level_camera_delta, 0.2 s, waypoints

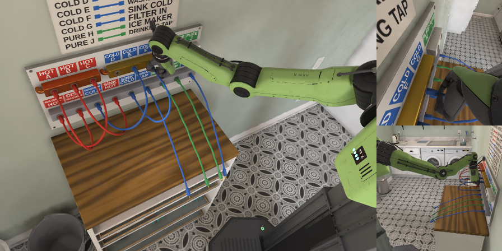R -36 761 797, -57 81 13, 80 50 33, 0, tips 17 38 105, 19 54 107, 7 45 63, -10 43 56. Base. Camera 1904, 10 80 59, 99 -13 0

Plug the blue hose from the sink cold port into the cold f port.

R494499512500500500500t505523484i505477483m500500500r500500500 B500500500
